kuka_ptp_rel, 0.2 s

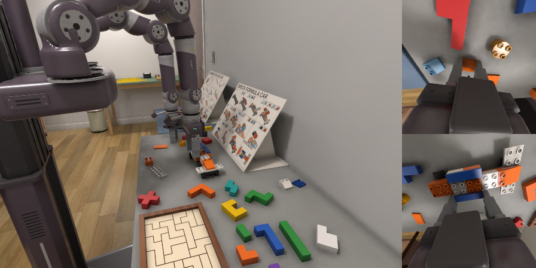R joints -19 56 30 90 0 4 25, 387 -74 68, 0 0 -100, -11 -99 0, 63. L joints 3 64 34 80 4 2 -36, 399 205 12, 0 0 -100, -50 -87 0, 31. Torso joints 849. Base. Camera 92 -806 447, 38 85 -37, 91 -42 -3

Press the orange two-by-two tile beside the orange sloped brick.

R: PTP_REL {A1 -0.32, A2 -1.67, A3 -0.14, A4 1.39, A5 -0.15, A6 0.36, A7 0.47}
R: GRIP(53.0)
L: PTP_REL {A1 0.07, A2 -0.22, A3 0.22, A4 0.18, A5 0.17, A6 -0.24, A7 -0.24}
L: GRIP(0.0)
